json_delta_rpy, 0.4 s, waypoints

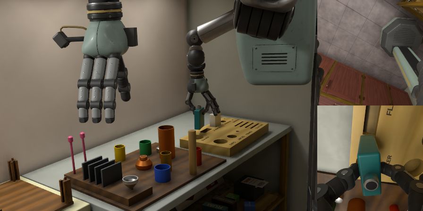R 339 -580 145, -4 1 -100, -99 16 4, 20, tips 0 -20 144, 23 78 145, 0 18 146, -23 78 145. L 334 448 433, 0 0 -100, 0 -100 0, 126, tips 0 76 145, 23 -74 147, 0 -74 147, -23 -74 147. Base. Camera 70 1122 599, 25 -94 -24, -97 -24 -5

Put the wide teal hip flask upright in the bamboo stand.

{"right": {"position": {"x": -15.6, "y": -48.4, "z": -11.6}, "rotation": {"roll": -0.1, "pitch": -0.3, "yaw": -12.3}, "grip": 0.04, "thumb": {"thumb_x": 0.0, "thumb_y": 17.7, "thumb_z": -8.2}, "index": {"index_x": 0.0, "index_y": -0.1, "index_z": 0.1}, "middle": {"middle_x": 0.0, "middle_y": -29.0, "middle_z": -14.0}, "ring": {"ring_x": 0.0, "ring_y": 0.1, "ring_z": -0.1}}, "left": {"position": {"x": -0.1, "y": -0.3, "z": 0.1}}}
